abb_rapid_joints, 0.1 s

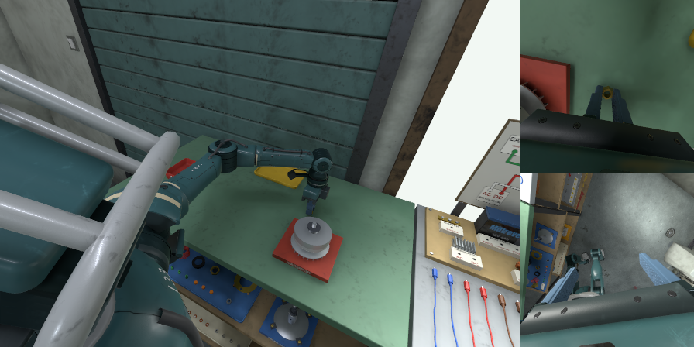R joints -15 133 38 94 -46 101 -151, 384 -317 322, 0 0 -100, 0 -100 0, 110. L joints 85 60 -86 72 88 -88 151, 521 446 20, 1 0 -100, 65 76 1, 18. Torso joints 334. Base. Camera 202 -155 633, 17 80 -58, 98 -18 4
T_ROB_R: MoveAbsJ [-14.7,133.3,38.2,94.1,-46.3,100.9,-151.0], vmax, fine, tool0;
T_ROB_R: g_MoveTo 110.0;
T_ROB_L: MoveAbsJ [85.2,60.0,-86.4,72.1,87.5,-88.5,151.3], vmax, fine, tool0;
T_ROB_L: g_MoveTo 18.1;
Set_torso [334.1];
Set_base [0.0,0.0,0.0];

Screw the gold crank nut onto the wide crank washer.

T_ROB_L: MoveAbsJ [87.6,60.1,-85.2,72.1,87.7,-91.9,151.3], vmax, fine, tool0;
T_ROB_L: g_MoveTo 0.0;
Set_base [-0.2,-0.1,0.0];
